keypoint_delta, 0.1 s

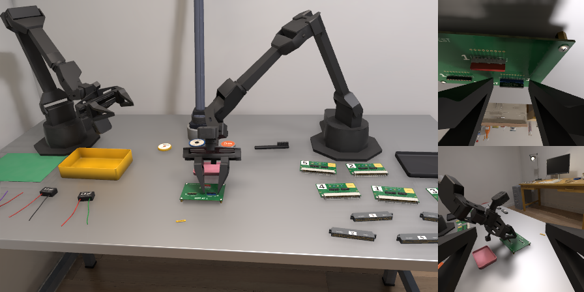R -283 334 909, 80 7 -60, -60 10 -79, 66. L -43 500 753, -6 72 -69, 99 -1 -10, 34. Camera 526, -2 45 89, 100 5 0

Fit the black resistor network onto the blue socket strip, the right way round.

R500500500500500500500500500 L500499500505501500496501501
